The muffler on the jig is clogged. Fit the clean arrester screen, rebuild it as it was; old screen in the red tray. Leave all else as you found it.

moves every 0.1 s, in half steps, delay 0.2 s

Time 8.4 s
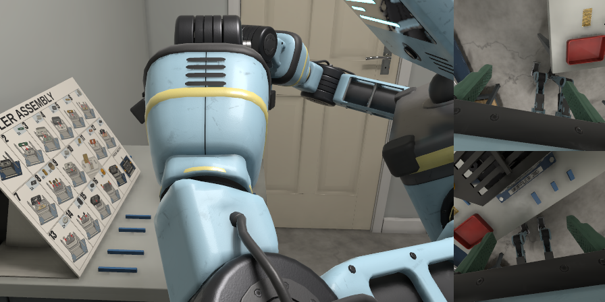C524 R515584448500600500541500591110e563561498 L495572359500600501542500591110e503553290

hold
R500494500 L500494500
R500480500e502480498 L500480500e504478498
R500462500500500502500e504462498 L502462500500500502500e504462500
R502448500e506452496 L502448500e506454500
R502454500e504458494 L500456500e504460502
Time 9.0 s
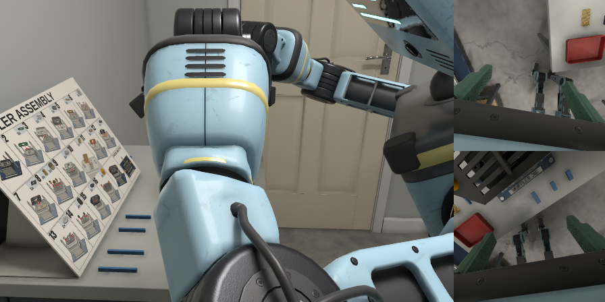C524 R515581448500600500541500591110e563560497 L495569359499600501542500591110e504551290

R500456500e504458492 L500456500e504460502
R498456500e504456494 L500456500e504456500
R500458500e506456494 L500458500e506458498
R500464500e506460494 L500464500e506460498
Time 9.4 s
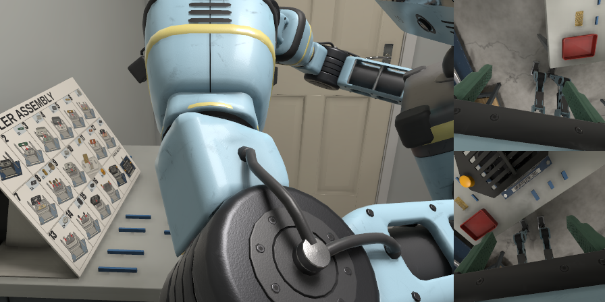C524 R515570448500600500541500591110e565550496 L496558359499600501542500591110e504542291

R500474500e508466496 L498474500e508464496
R498494500500500498500e504484498 L498492500500500498500e502480494
L498502500
R500504500
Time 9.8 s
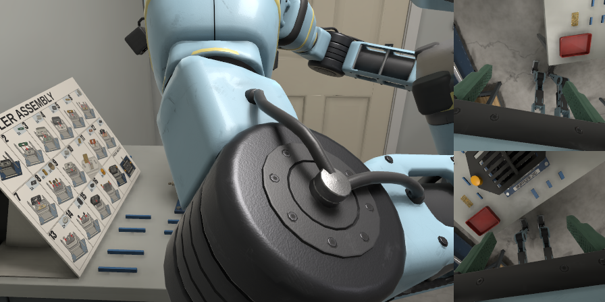C524 R515563447500600500541500591110e566541495 L495551359499600501542500591110e506533291

L500496500
hold
hold
B501499507
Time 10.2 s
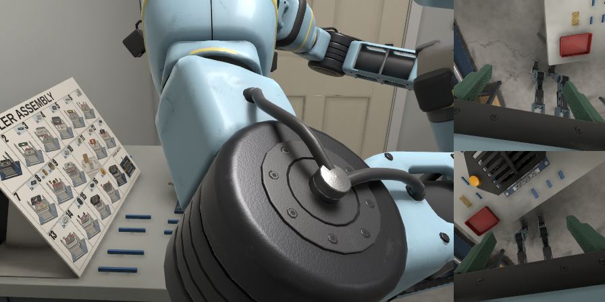C524 R515564447501600500541500591110e566541495 L495552359500600500542500591110e506533290

B503496521
B504494538
B506491552
B508490562
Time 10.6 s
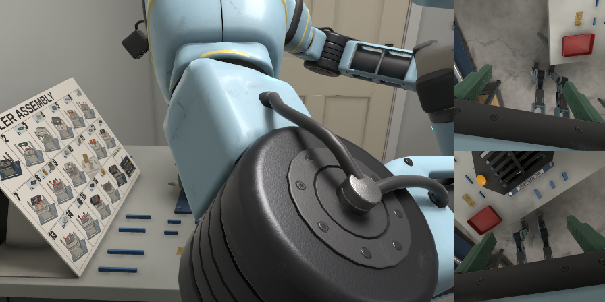C524 R513564445500600500539500592110e563541495 L496552356500600501540500592110e508533288

B509489568
B509489570
B508489567
B507490561
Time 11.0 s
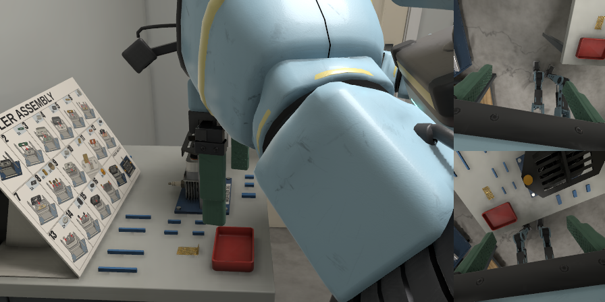C524 R500564429500600500520500598110e542541488 L501552338499600500521500598110e525533275

B506491551
B504494537
B502497521
hold
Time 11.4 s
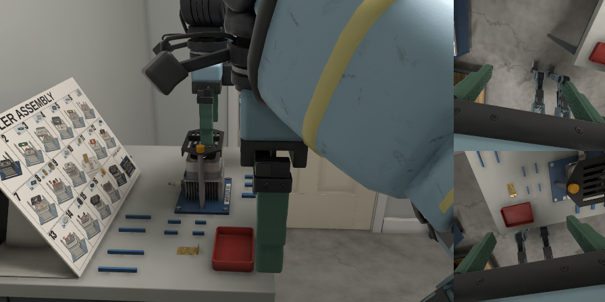C524 R493564413500600501503499600110e523541478 L509552324499600500504500600110e544533265

hold
hold
hold
hold
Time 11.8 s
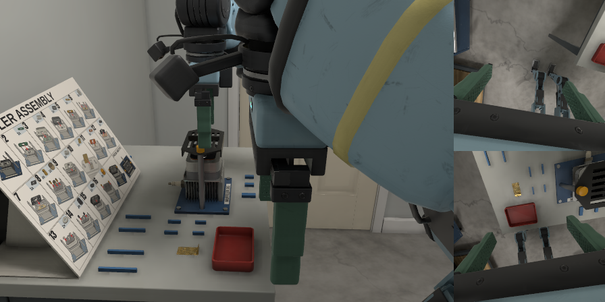C524 R492564410500600500500500600110e519541475 L511552322499600500501500600110e549533263

hold
R494500534e512484534
R487502571500502500460e525474569
R482504597498504500460e538464588
R483510601498504500460e544464586
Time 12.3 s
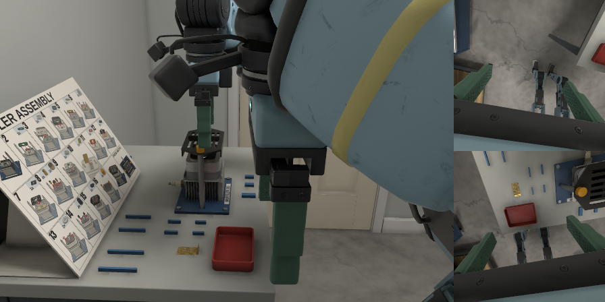C524 R491564413500600501500499600110e520540477 L510552321499600500501500600110e549532263

R486512587500504502460e543466572
R489520565500502500460e532482551
R494520534500500500466
R497518512
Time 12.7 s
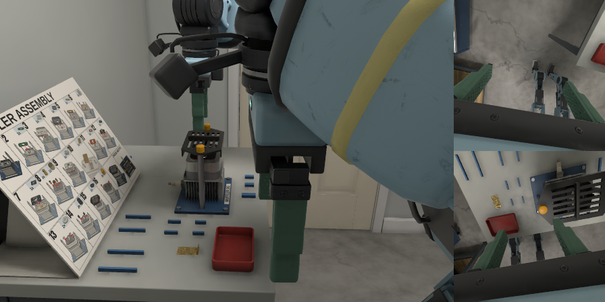C524 R488566433500600500503500600064e528533495 L511552322499600500501500600110e549533263

R500510500
hold
hold
hold
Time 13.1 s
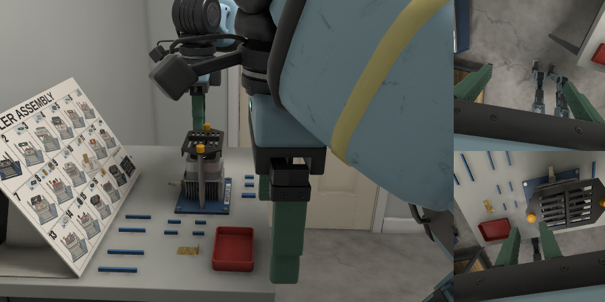C524 R487570437500600500503500600030e530533499 L510552322499600500501500600110e548533263

R500518504
R500538506500502500500
R500548506
R502546504
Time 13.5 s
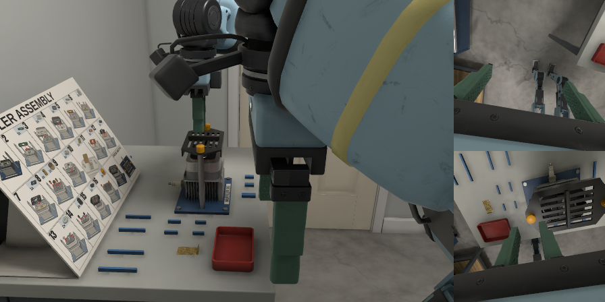C524 R487572437500600500504500600030e531534499 L511552322499600500501500600110e548533263

R500540502
R500530500
R500518500
R500506500
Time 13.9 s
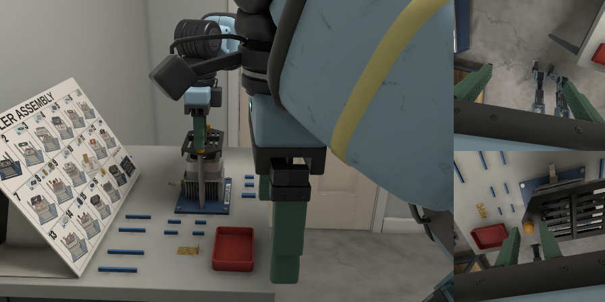C524 R487581438500600500504500600030e531539501 L511552322499600500501500600110e548533263

hold
R500498500500500500470
hold
hold
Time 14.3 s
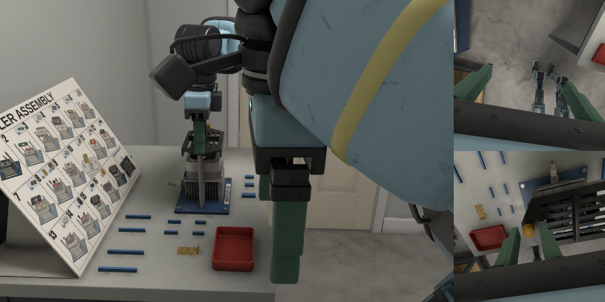C524 R487583438500600500504500600030e531540501 L511552322499600500501500600110e548533263

hold
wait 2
R500486500
R498474498
R489474482
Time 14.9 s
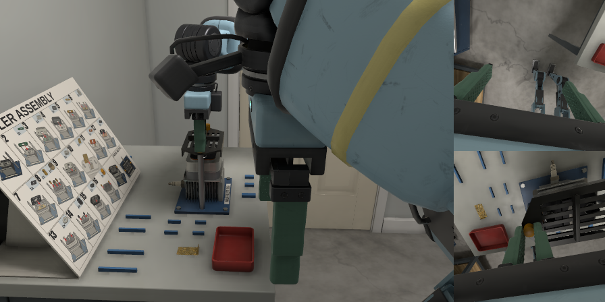C524 R487583438500600500504500600016e531540501 L511552322499600500501500600110e548533263

R480494461e478488463
R467518439
R459538426
R457558424
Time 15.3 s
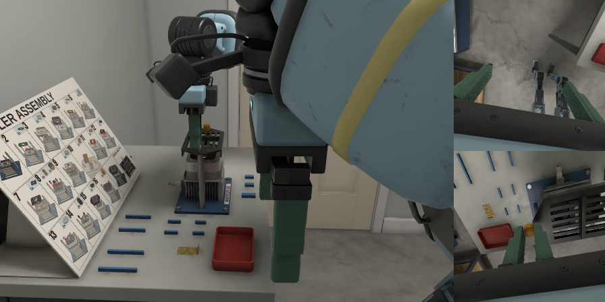C524 R484579433500600500504500600016e528538497 L511552322499600500501500600110e548533263

R459566428
R463576434
R467582441500500502500e479534437
R472590453e486538447
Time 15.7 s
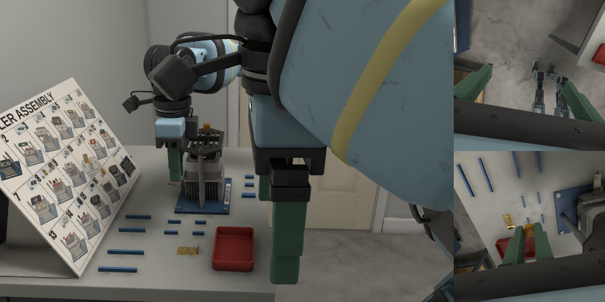C524 R475592417500600500504500600016e521542481 L510552322499600500501500600110e549533263

R478594465e492544458
R487588479
R492574490
R496550496
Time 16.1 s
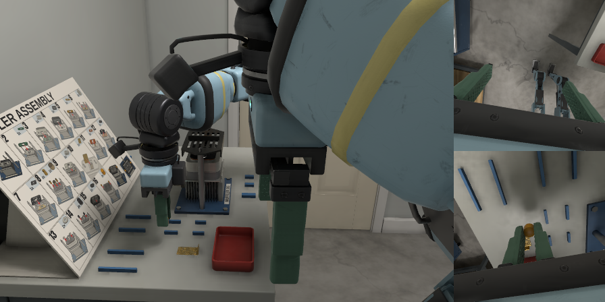C524 R470611407500600500504500600016e518551469 L510552322499600500501500600110e549532263

R500526498
hold
R500502500
hold
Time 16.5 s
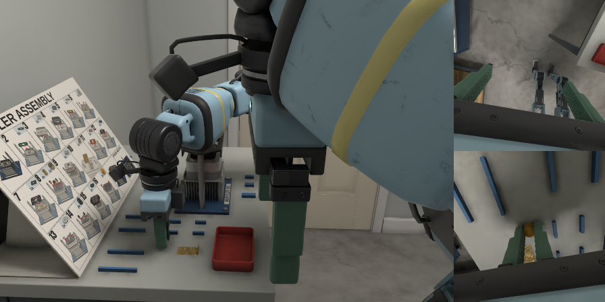C524 R470620406500600500504500600016e518557467 L511552322499600500501500600110e549532263

hold
R500502500500500500515
hold
hold
hold
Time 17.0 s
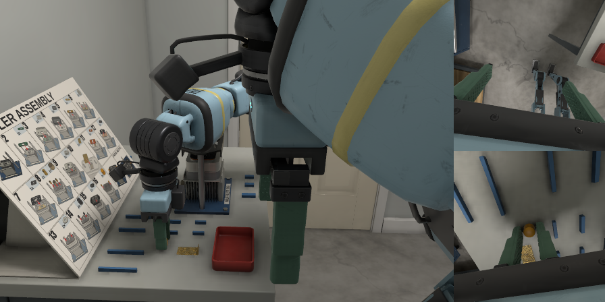C524 R470620406500600500504500600029e518557467 L511552322499600500501500600110e549532263

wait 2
R500488500
R500472500
R500446500
R500426502
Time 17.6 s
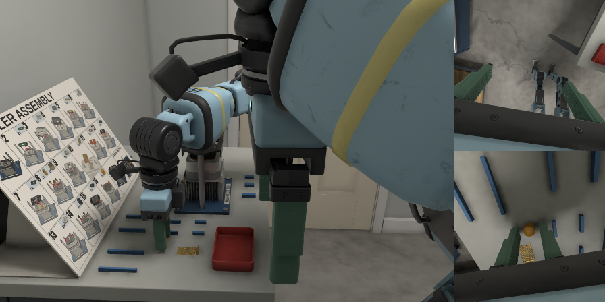C524 R470618406500600500504500600031e518557467 L510552322499600500501500600110e549532263

R502406506e498448508
R507400514e501442514
R509400532e507446530
R516408549
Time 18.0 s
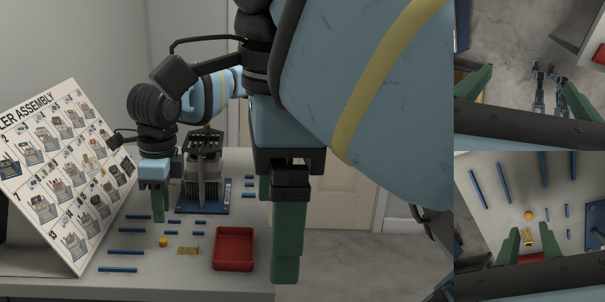C524 R470601407499600500504500600031e517549468 L510552322499600500501500600110e549533263

R521422569
R524436581
R526450591
R528460597e538480580
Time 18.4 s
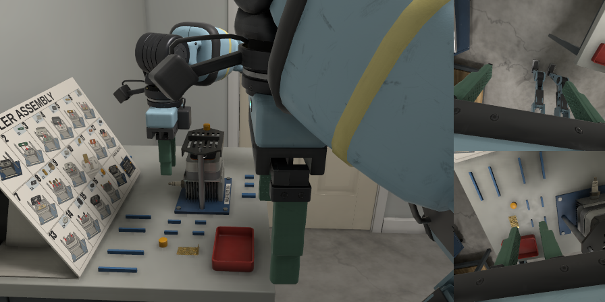C524 R473583419499600500504500600031e520539478 L511552322499600500501500600110e549533263

R531474601
R533482601
R533490603
R531496603
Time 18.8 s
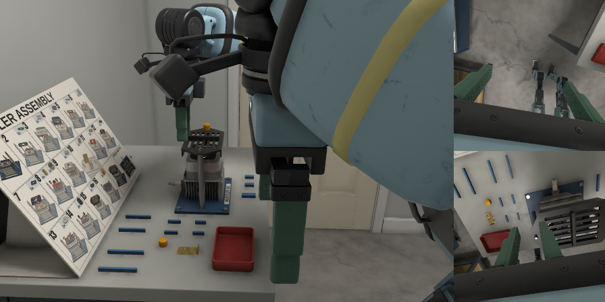C524 R479575440499600500504500600031e528536495 L511552322499600500501500600110e549532263

R531504605
R529508601e561506563
R524512583
R519514559
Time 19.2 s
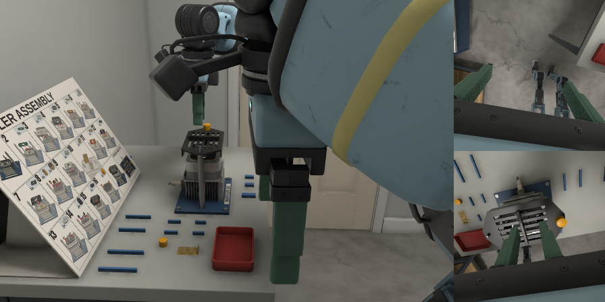C524 R486575462499600500504500600031e540538512 L511552322499600500501500600110e549532263

R509516532
R502512510
R500508500
hold
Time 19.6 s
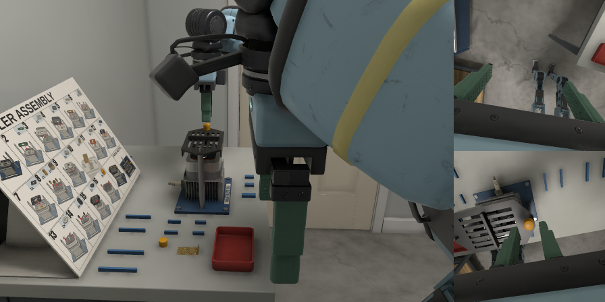C524 R489578473500600500504500600031e548540520 L511552322499600500501500600110e549532263

hold
R500512498
R500522498
R500522498
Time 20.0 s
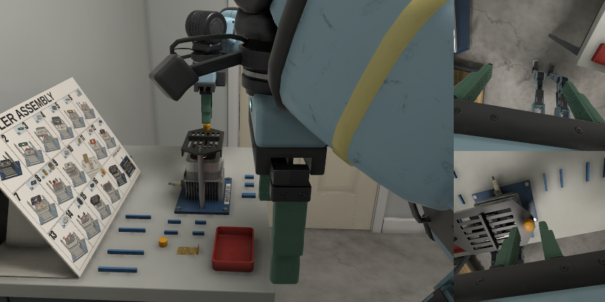C524 R489579473500600500504500600031e548540520 L511552322499600500501500600110e549532263

R498516500
hold
hold
hold
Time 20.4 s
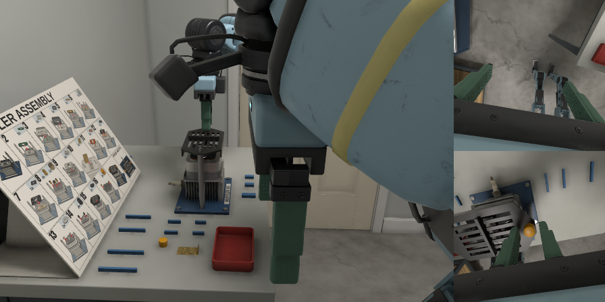C524 R489583473500600500504500600031e548542520 L511552322499600500501500600110e549532263

R500500500500500500470
hold
hold
hold
hold
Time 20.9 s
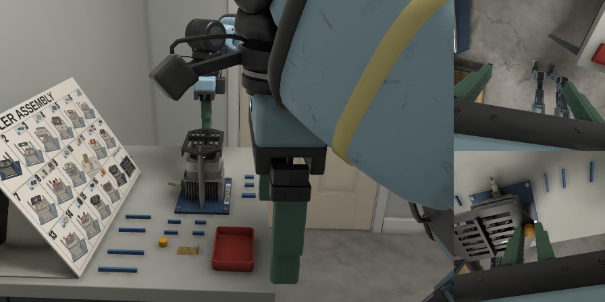C524 R488583473500600500504500600016e548542520 L511552322499600500501500600110e549532263

hold
R500486500
R498474502
R485470513
R467482528
R448504546
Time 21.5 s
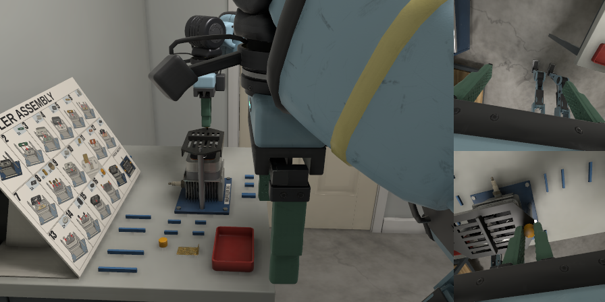C524 R488580473500600500504500600016e548541520 L510552322499600500501500600110e549532263

R435528557
R435552557e477512483
R442566551e481516485
R454580540
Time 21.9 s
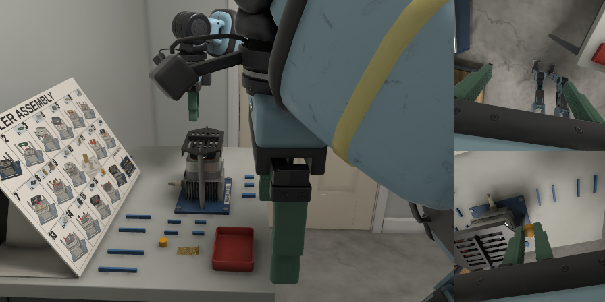C524 R478581481500600500504500600016e545541517 L511552322499600500501500600110e549532263

R463590532
R477600521
R487600513
R494594504
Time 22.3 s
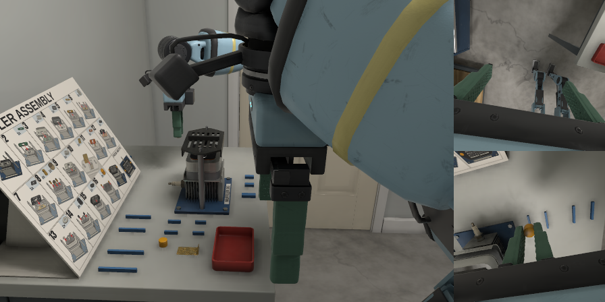C524 R468597490501600500504500600016e541547514 L511552322499600500501500600110e549532263

R498578500e498526496
R500552500
R500526500
R500510500
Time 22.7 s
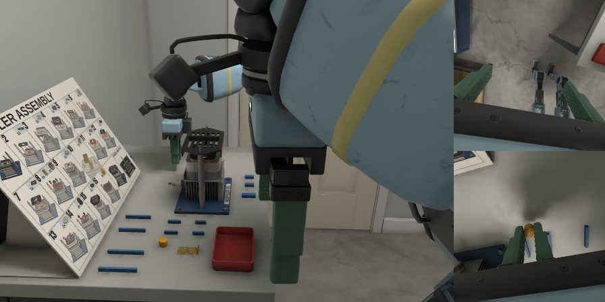C524 R466617492500600500504500600016e540555513 L510552322499600500501500600110e549532263

hold
hold
R502502500500500500515
hold
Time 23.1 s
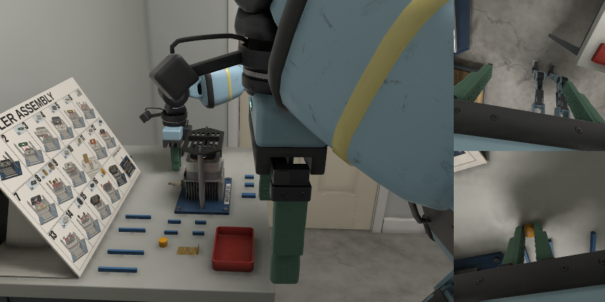C524 R466620492500600500504500600016e540556512 L511552322499600500501500600110e549532263

R500500500
hold
hold
hold
R500488500
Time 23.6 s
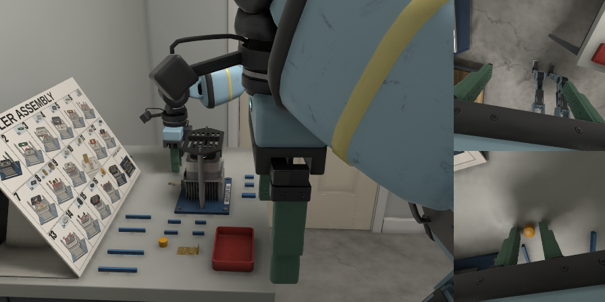C524 R466620492500600500504500600031e540556513 L511552322499600500501500600110e549532263

R500474500
R500450500
R502430498500500500492
R504410494
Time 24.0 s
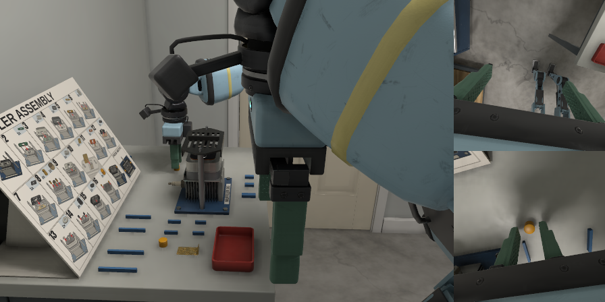C524 R466616492500600500504500600031e540555513 L510552322499600500501500600110e549532263

R507402488
R517404473e500456502
R524410459
R532420447
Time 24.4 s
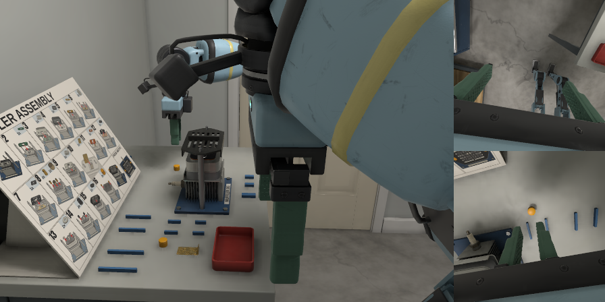C524 R467597490499600500504500600023e541548514 L510552322499600500501500600110e549532263

R537430434
R543442426500500498500
R545452422
R548466416e494478490
